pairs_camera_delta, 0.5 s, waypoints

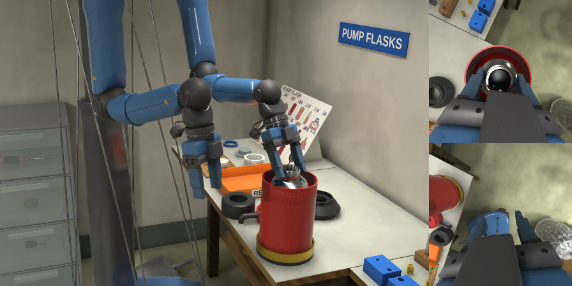R -16 106 1128, 12 96 23, -57 26 -78, 60. L 206 76 1299, 27 96 -10, -83 17 -53, 66. Base. Camera 735, 2 -94 -33

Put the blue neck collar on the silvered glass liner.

R: position x=+0 y=+0 z=+0 | L: position x=+6 y=-52 z=-10 rotation rx=+0.0 ry=-0.5 rz=-0.2 | base forward=+0 left=+0 turn_left=+0.0
